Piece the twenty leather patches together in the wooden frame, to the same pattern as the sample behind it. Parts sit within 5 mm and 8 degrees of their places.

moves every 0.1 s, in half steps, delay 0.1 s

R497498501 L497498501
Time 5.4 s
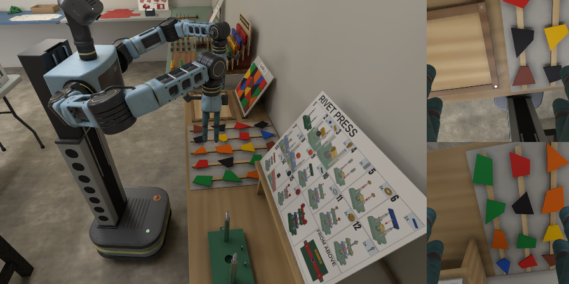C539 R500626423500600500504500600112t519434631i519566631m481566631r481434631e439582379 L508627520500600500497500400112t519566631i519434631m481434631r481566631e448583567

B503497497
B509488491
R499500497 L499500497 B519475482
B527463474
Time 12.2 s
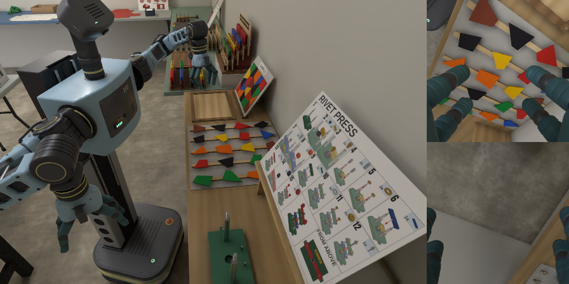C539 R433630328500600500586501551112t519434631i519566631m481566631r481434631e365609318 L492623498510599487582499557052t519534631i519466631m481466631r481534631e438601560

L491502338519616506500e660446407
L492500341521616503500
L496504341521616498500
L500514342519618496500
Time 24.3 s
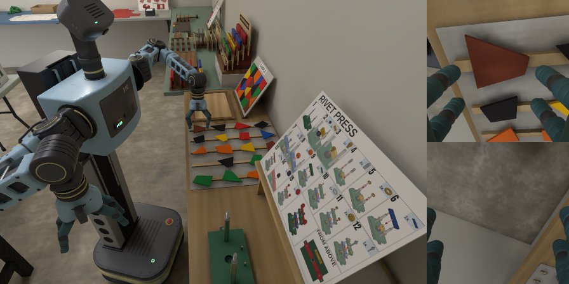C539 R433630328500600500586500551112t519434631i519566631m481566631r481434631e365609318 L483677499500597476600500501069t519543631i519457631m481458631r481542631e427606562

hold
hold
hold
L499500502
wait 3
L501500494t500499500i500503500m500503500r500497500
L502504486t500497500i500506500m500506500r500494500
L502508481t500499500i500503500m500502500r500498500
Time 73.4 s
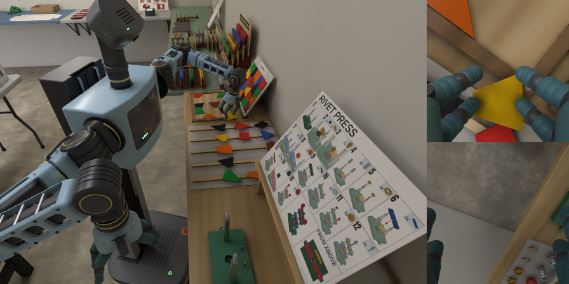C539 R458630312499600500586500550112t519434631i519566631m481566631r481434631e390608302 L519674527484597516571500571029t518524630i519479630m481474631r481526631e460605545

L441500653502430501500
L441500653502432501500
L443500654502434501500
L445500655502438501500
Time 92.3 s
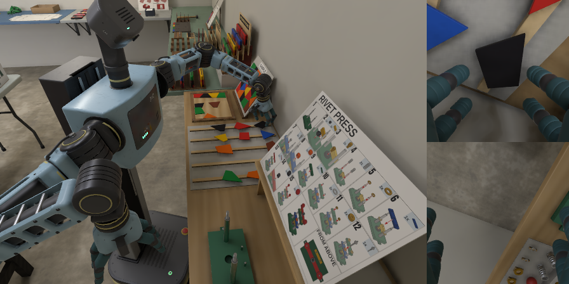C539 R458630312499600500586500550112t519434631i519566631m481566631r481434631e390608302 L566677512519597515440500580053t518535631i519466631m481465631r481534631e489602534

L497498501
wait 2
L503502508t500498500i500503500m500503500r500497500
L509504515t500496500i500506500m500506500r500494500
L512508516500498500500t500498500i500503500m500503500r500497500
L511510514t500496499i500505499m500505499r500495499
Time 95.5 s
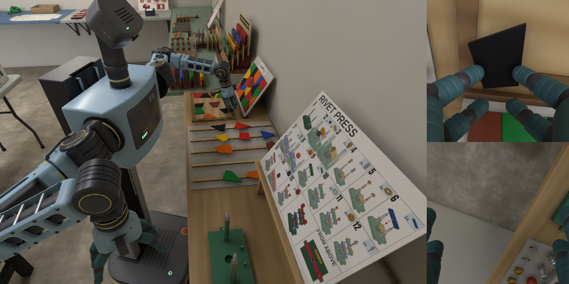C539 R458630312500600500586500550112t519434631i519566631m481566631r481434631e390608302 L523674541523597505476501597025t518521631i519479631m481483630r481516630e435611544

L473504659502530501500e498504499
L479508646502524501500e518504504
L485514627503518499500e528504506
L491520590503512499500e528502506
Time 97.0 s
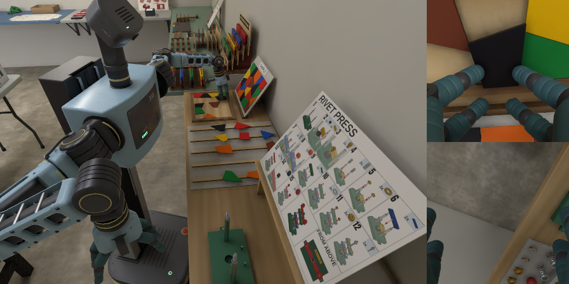C539 R458630312500600500586500550112t519434631i519566631m481566631r481434631e390608302 L517679579524597500499500600025t518521631i519479631m481483630r481516630e437613544

hold
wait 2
L496500498500502500500
L496504498500504500500
L496506498
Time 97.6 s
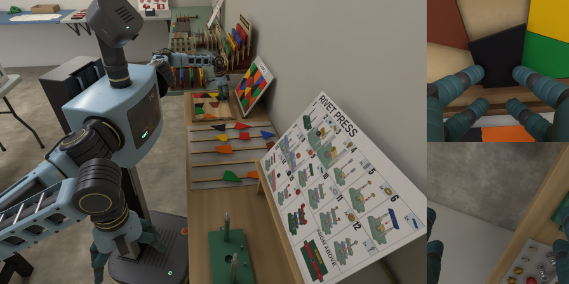C539 R458630312500600500586500550112t519434631i519566631m481566631r481434631e390608302 L518679579524597500499500600025t518521631i519479631m481483630r481516630e437613544

L498506499
L502504501
L504502500
Lt500500499i500502499m500497501r500503501
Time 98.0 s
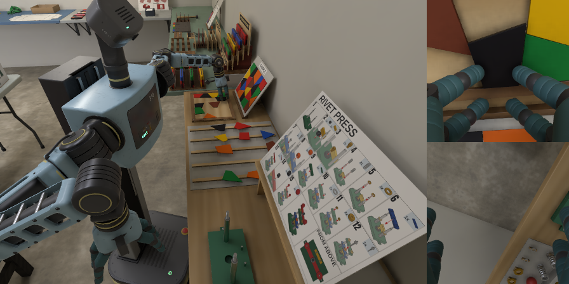C539 R458630312500600500586500550112t519434631i519566631m481566631r481434631e390608302 L517680579524597500501500600025t518521631i519479631m481483630r481516630e438613544

L501496498t500505500i500496500m500491501r500509501
Lt500508500i500491500m500488501r500513501
Lt500508501m500490501r500511501
hold
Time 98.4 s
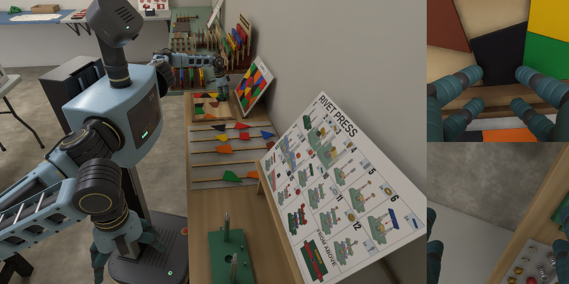C539 R458630312500600500586500550112t519434631i519566631m481566631r481434631e390608302 L518680579524597500501500600032t518525631i519477631m481476631r481523630e438613544

Li500497500
L500500500
hold
L500492500
L499482497
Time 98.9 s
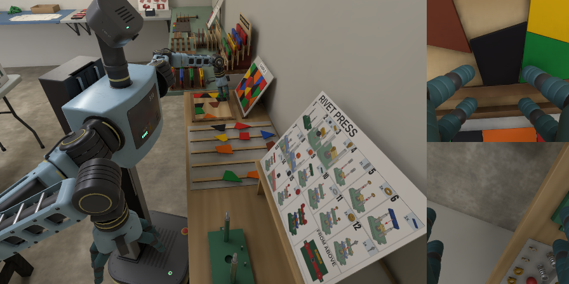C539 R458630312500600500586500550112t519434631i519566631m481566631r481434631e390608302 L518680579524597500501500600043t518530631i519471631m481471631r481529631e438613544

L503472477499502502500t500510500i500490500m500489500r500510500
L511472446499508506500
L520478406501518513500e507490503
L525488373502528521500i500496500r500504500e524486506
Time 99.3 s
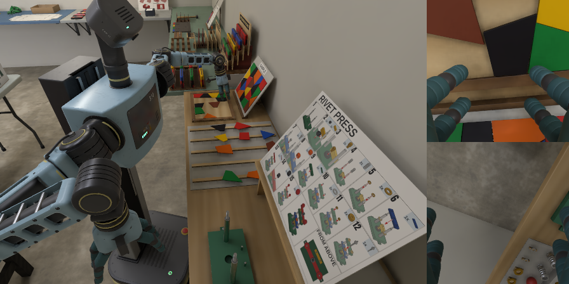C539 R458630312500600500586500550112t519434631i519566631m481566631r481434631e390608302 L519676574522598499503500600059t518538632i519463631m481463631r481537631e437612544

L527494355503538528500e542486508
L528500344505546533500e564482509
L526502343508550536500e580480507
L527500346510552537500e600480503
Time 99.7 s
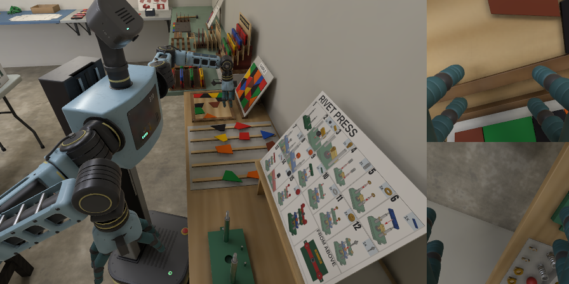C539 R458630312499600500586501550112t519434631i519566631m481566631r481434631e390609302 L523675551507600499524499597063t518540631i519461631m481460631r481539631e442609545

L528498348512550536500
L529496351514548532500
L529498360514542528500
L528500372511534520500
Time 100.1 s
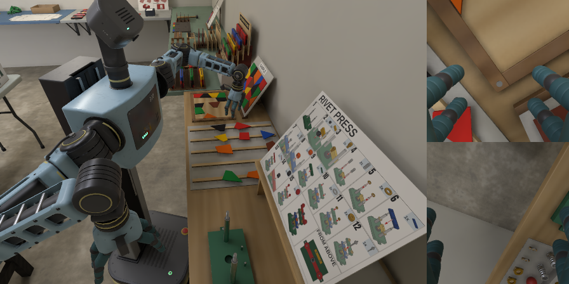C539 R458630312499600500586501550112t519434631i519566631m481566631r481434631e390609302 L528675527488599508550499587063t518540631i519461631m481460631r481539631e460606545

L522504400507524514500
L515510432503514508500
L506512461
hold
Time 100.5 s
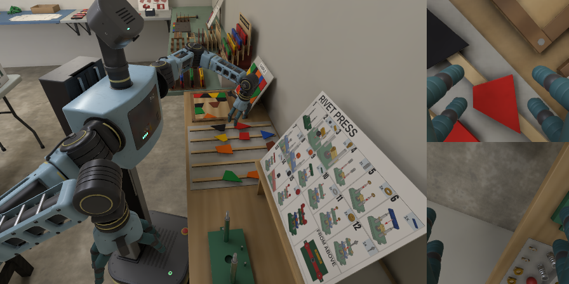C539 R458630312499600500586501550112t519434631i519566631m481566631r481434631e390609302 L531676511481597514561500579063t518540631i519461631m481460631r481539631e477604540

hold
hold
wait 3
L498498504
hold
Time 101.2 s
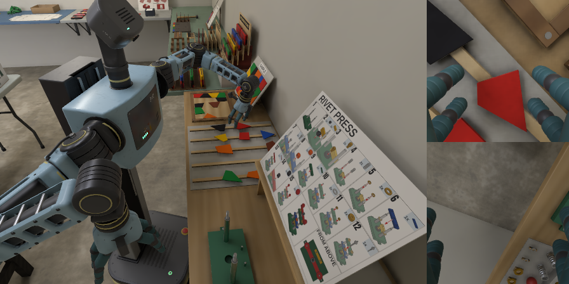C539 R458630312499600500586500550112t519434631i519566631m481566631r481434631e390609302 L532677509481597514561501579063t518540631i519461631m481460631r481539631e478604540

hold
hold
hold
L500506500t500499500i500503500m500502500r500497500
L502512501500498500500t500497500i500506500m500506500r500494500
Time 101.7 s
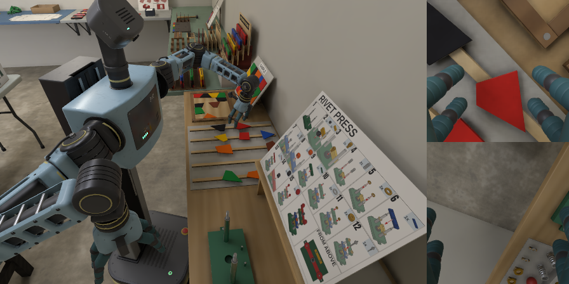C539 R458630312499600500586500550112t519434631i519566631m481566631r481434631e390609302 L532677510481597514561501579063t518540631i519461631m481460631r481539631e478604540

L502518501t500499500i500502500m500502500r500498500
L500518500t500496499i500505499m500506499r500495499
L497514501t500490500i500510500m500510500r500490500
Lt500488500i500512500m500512500r500488500
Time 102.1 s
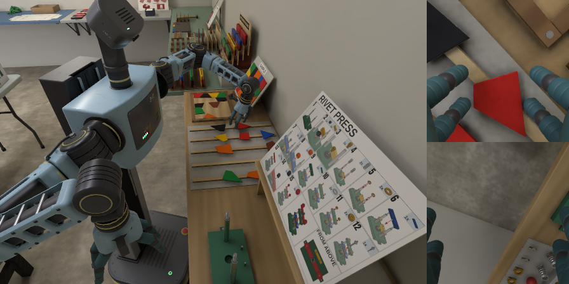C539 R458630312499600500586500550112t519434631i519566631m481566631r481434631e390609302 L532680510481597514561501580054t518536631i519466631m481465631r481534631e479604539

L497502503t500488500i500511500m500512500r500489500
L497500503t500497499i500504499m500504499r500496499
L495500502t500496499i500506499m500507499r500493499
Lt500498499i500504499
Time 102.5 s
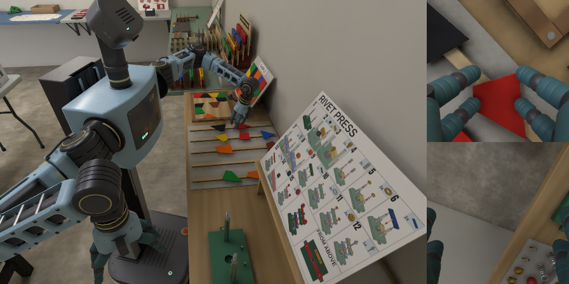C539 R458630312499600500586500550112t519434631i519566631m481566631r481434631e390609302 L532680510481597514561501579031t518525631i519477630m481474631r481525631e479604539

L497498503m500506499r500494499
L497496503
L496486505
L493476510500502500500
L482470536501520498500
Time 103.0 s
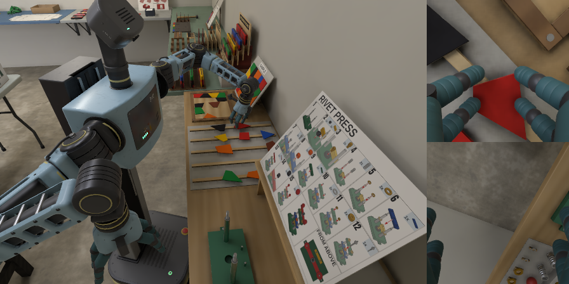C539 R458630312499600500586500550112t519434631i519566631m481566631r481434631e390609302 L531680510481597514561501579026t518523630i519480630m481474631r481525631e478604540

L470470568501542498500
L456478599500574500500
L450488618502596501500
L452494619502612501500e382516520
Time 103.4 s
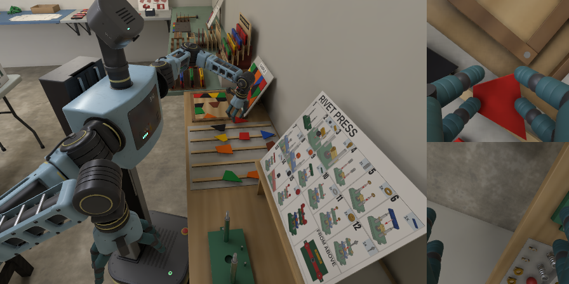C539 R458630312499600500586500550112t519434631i519566631m481566631r481434631e390609302 L528675519485597517575500566026t518523630i519480630m481474631r481525631e469605543

L456498614502618501500
L461498603502620501500
L462500597502620501500e388510496
L463500593503620499500
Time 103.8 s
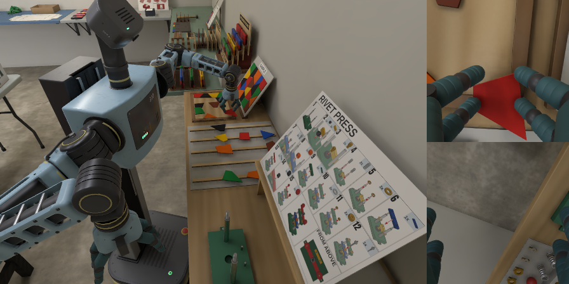C539 R458630312499600500586500550112t519434631i519566631m481566631r481434631e390609302 L521674538498597523600500508026t518523630i519480630m481474631r481525631e450607546

L464498591501620498500
L460498590501620498500e408496481
L458498589503622499500e423498481
L454500593503622499500e436502481
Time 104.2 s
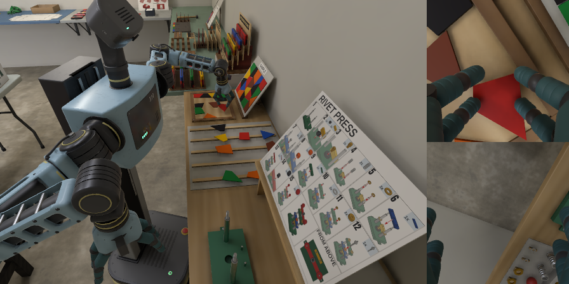C539 R458630312499600500586500550112t519434631i519566631m481566631r481434631e390608302 L516675551511597520587500451026t518523630i519480630m481474631r481525631e433607544

L450502598503618499500e453506483
L448508597501606498500e470508489
L451514592501590498500e489512495
L462520566501562498500e496512498
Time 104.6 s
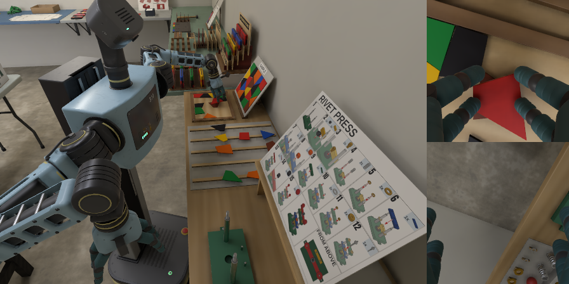C539 R458630312500600500586500550112t519434631i519566631m481566631r481434631e390609302 L508675569522597507531500405026t518523630i519480630m481474631r481525631e424607541

L477522542502536501500e503514499
L487518518502516501500e503510499
Le505500502
L497504501
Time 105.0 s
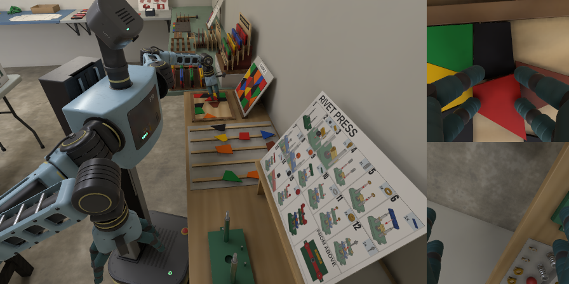C539 R458630312500600500586500550112t519434631i519566631m481566631r481434631e390609302 L503678577524597500504499400026t518523630i519480630m481474631r481525631e424610541

hold
hold
hold
hold
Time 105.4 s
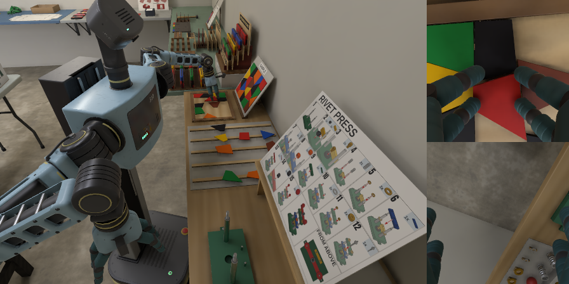C539 R458630312500600500586500550112t519434631i519566631m481566631r481434631e390609302 L503679578524597501503500400026t518523630i519480630m481474631r481525631e424609541

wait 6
L500502500500502500500
L498506499
L498508499
L499506497500502500500
Lt500503500i500497500m500502499r500498499
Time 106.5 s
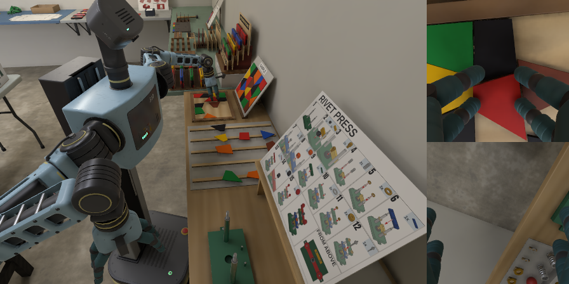C539 R458630312500600500586500550112t519434631i519566631m481566631r481434631e390609302 L502680578524597500502500400026t518523630i519480630m481474631r481525631e424609541

Lt500508501i500490501m500496500r500504500
L500498500t500511501i500486501m500492500r500509500
Lt500509501i500488501m500491500r500509500
hold
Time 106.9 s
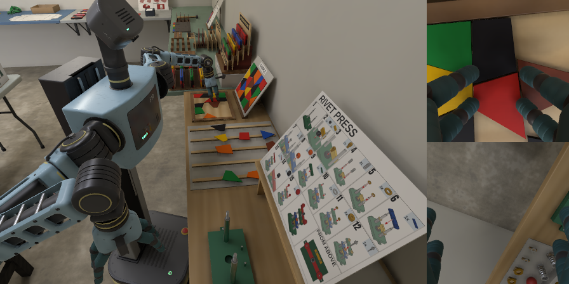C539 R458630312500600500586500550112t519434631i519566631m481566631r481434631e390609302 L502680578524597500501500400041t518530631i519472631m481471631r481528631e425609541

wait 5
L501500498
hold
hold
L499488497
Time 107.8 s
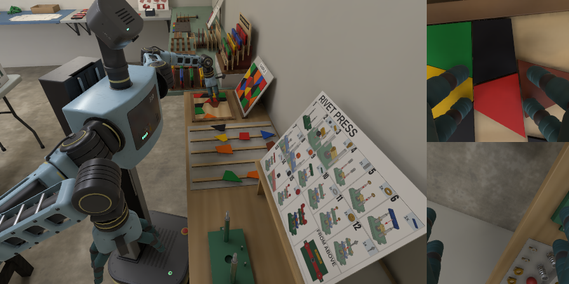C539 R458630312500600500586500550112t519434631i519566631m481566631r481434631e390609302 L503680578524597500501500400053t518535631i519466631m481465631r481534631e425609541

L501476492500498500500t500501500i500499500m500499500r500501500
L508470466501484503500e491494496
Re497498501 L519472436500464504500
L531480405499438508500
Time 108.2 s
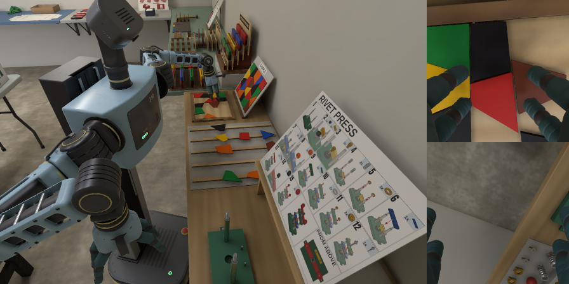C539 R458630312500600500586500550112t519434631i519566631m481566631r481434631e390609302 L503677575523597501506500400054t518535631i519465631m481465631r481535631e424608541

L538490384495414511500
L543496374494400515500
L544502377489390515500
L545502384488388512500e578496521
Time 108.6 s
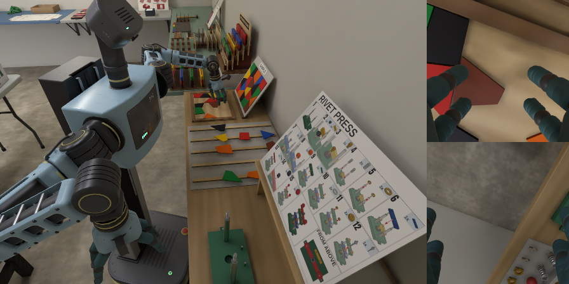C539 R458630312500600500586500550112t519434631i519566631m481566631r481434631e390609302 L509675557514599508550500413054t518535631i519465631m481465631r481535631e426606542

L547502389486386511500e581508519
L549502395485386509500e588510515
L552500396483386508500e587510510
L555500400483386503500
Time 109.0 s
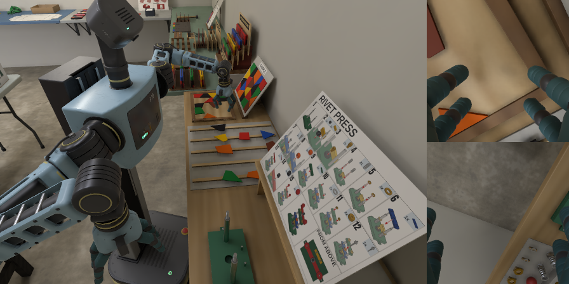C539 R458630312500600500586500550112t519434631i519566631m481566631r481434631e390609302 L517675539503600506592500460054t518535631i519465631m481465631r481535631e439606545

L559498401482388501500
L564500404481388498500
L571498404482388496500
L578498408484386493500
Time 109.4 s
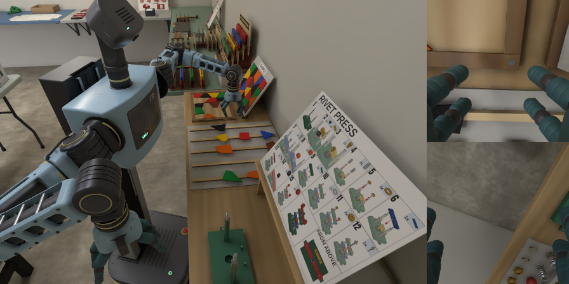C539 R458630312500600500586500550112t519434631i519566631m481566631r481434631e390609302 L527676522501600498597500523054t518535631i519465631m481465631r481535631e453606546

L584496410484386491500
L592496412486386487500
L600496413487388485500
L608496414489388484500
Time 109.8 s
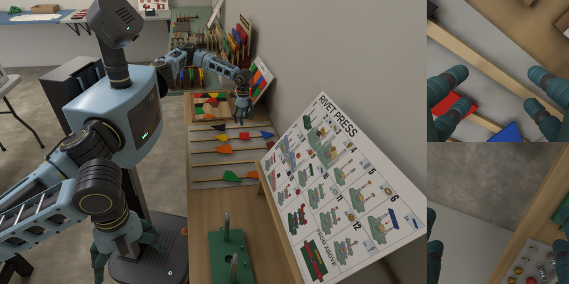C539 R458630312499600500586500550112t519434631i519566631m481566631r481434631e390609302 L542675507509599493564500577054t518535631i519465631m481465631r481535631e467605544

L616498416492392483500e609490452
L613498423497404483500e611490442
L602502433498424486500e597492440
L575506454499450488500e570498450
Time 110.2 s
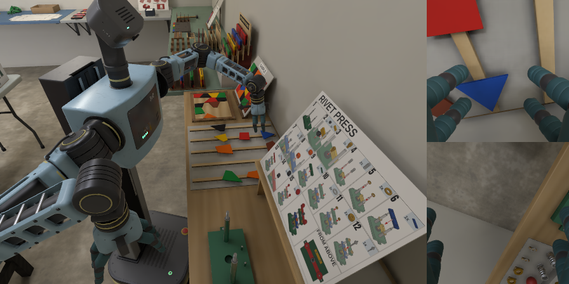C539 R458630312500600500586500550112t519434631i519566631m481566631r481434631e390608302 L558675496519598497517500599054t518535631i519465631m481465631r481535631e485603536

L547510473499472493500e545500467
L523510488
hold
L502502501501498498500
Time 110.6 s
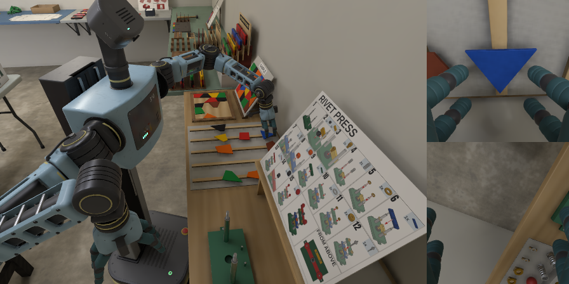C539 R458630312499600500586500550112t519434631i519566631m481566631r481434631e390609302 L569677489523597501494500600054t518535631i519465631m481465631r481535631e494603530

hold
L497498501
L497498501
L501500503
L511502505
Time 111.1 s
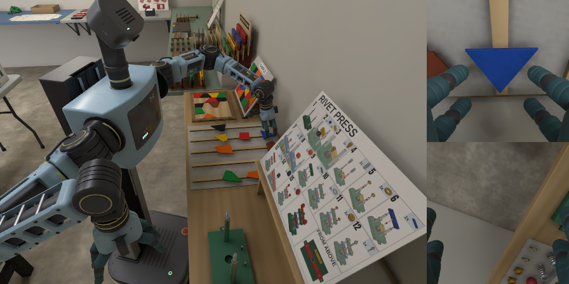C539 R458630312499600500586500550112t519434631i519566631m481566631r481434631e390609302 L569677489524597502493500600054t518535631i519465631m481465631r481535631e494603529

L518508504
L520514504
L514520502
L507524503
